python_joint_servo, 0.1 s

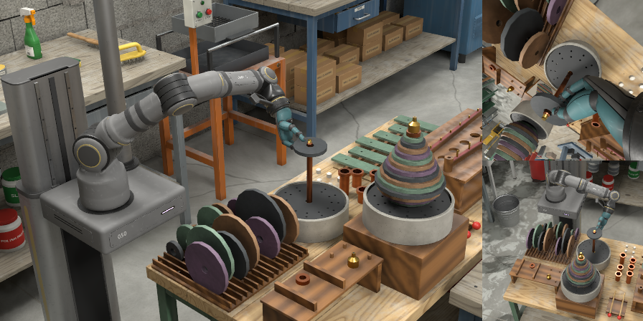R joints -27 52 63 82 -95 92 -69, 423 381 229, 98 -21 -3, -3 0 -100, 6, tips 13 30 105, 18 48 106, 4 48 106. Torso joints 578. Base. Camera 1501 -949 1089, -62 63 -47, 73 68 -4
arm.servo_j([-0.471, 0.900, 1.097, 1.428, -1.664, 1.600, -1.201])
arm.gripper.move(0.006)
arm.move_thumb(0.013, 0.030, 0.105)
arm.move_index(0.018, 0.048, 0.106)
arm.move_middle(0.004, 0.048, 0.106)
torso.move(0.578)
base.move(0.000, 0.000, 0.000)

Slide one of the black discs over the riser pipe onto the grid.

arm.servo_j([-0.458, 0.951, 1.092, 1.451, -1.670, 1.564, -1.157])
arm.gripper.move(0.000)
arm.move_thumb(0.015, 0.050, 0.096)
arm.move_index(0.017, 0.035, 0.100)
arm.move_middle(0.004, 0.039, 0.102)
torso.move(0.579)
